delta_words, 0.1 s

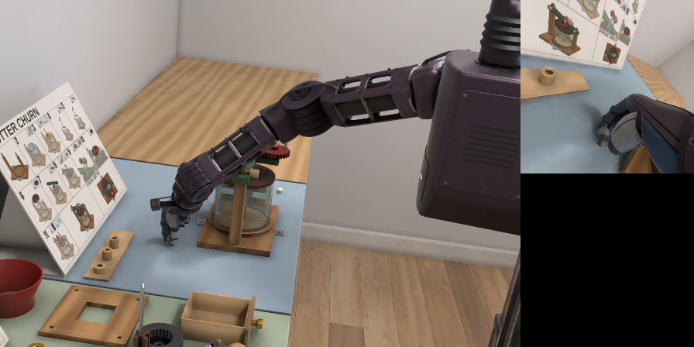R -124 694 1272, 0 100 1, -40 0 92, 7, tips 13 28 104, 20 48 106, 5 49 105, -8 34 53, -17 33 48. Base. Camera 710, 4 38 92, 99 -10 0

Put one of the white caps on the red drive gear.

R right 3 up 19 away 2 ccw 3 close 7t502517494i498490496m500494497r500500498l500500499 B500500500
